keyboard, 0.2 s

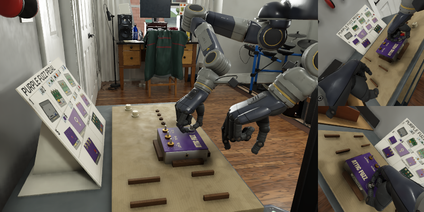R 105 348 722, 3 100 1, -85 3 -53, 9, tips 14 30 106, 18 63 108, 7 44 71, -10 40 63, -21 39 57. L 190 274 495, -2 100 1, 97 2 -25, 28, tips 15 -17 124, 15 -76 125, 6 -43 74, -10 -40 66, -21 -39 59. Base. Camera 405, 0 34 94, 100 -1 0

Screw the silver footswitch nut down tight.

R> d1 e13 x9 thumb 0 2 -2 index 0 -2 -1 middle 0 0 -3 ring 0 0 -3 little 0 1 -2 L> x1
